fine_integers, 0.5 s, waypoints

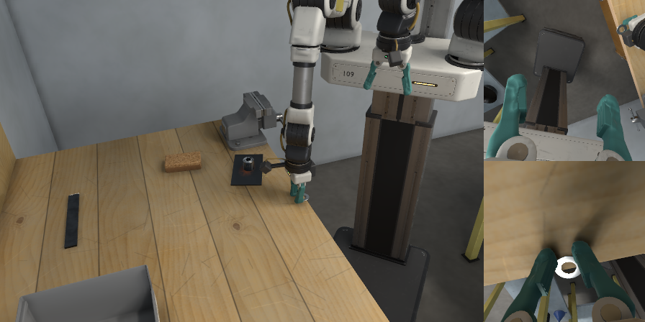R 415 -158 14, 2 -2 -100, -71 -70 0, 16. L 340 26 329, 0 0 -100, 0 -100 0, 72. Camera 1264 188 742, -71 -43 -55, -48 88 -6
41468,-15813,1434,28926,-12034,320,1634,33978,2614,32948,-31399,-3,35,7200

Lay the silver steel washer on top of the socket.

40871,-15151,2129,29199,-12136,-916,3820,33959,2715,32965,-31410,-4,15,7200
